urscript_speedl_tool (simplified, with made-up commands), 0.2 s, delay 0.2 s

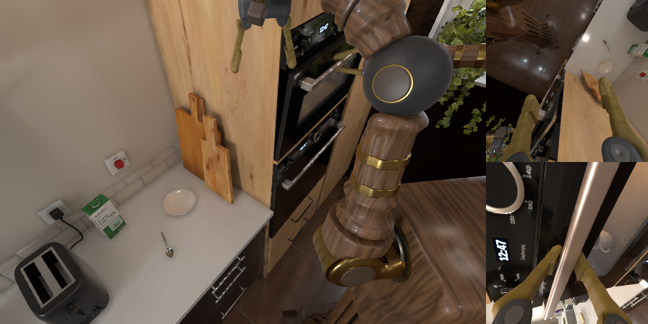R 291 386 804, -80 28 53, 22 96 -18, 17. L 31 239 507, 1 100 0, -100 1 -8, 100. Camera 1901, -3 72 69, 100 4 0

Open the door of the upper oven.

right: speedl(in_tool([-0.018, 0.118, -0.163, 0.56, 0.00, -0.09]), a=5)
right: rq_move(254)
left: speedl(in_tool([0.000, 0.000, 0.000, 0.00, 0.00, 0.00]), a=5)
left: rq_move(0)
